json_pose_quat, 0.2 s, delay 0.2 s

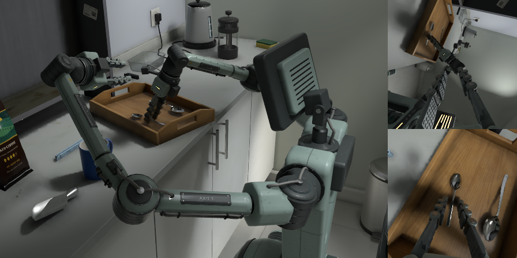R 644 -132 33, 44 -2 -90, -10 -99 -3, 26. L 590 96 267, -2 -95 -31, 51 -28 82, 30. Camera -94 1061 666, 39 -81 -44, -90 -43 -1
{"right": {"position": [0.644, -0.132, 0.033], "rotation": [0.005, -0.972, 0.054, -0.227], "gripper": 0.026}, "left": {"position": [0.590, 0.096, 0.267], "rotation": [0.564, 0.782, 0.207, -0.163], "gripper": 0.030}}

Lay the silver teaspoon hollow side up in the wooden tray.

{"right": {"position": [0.643, -0.132, 0.040]}}
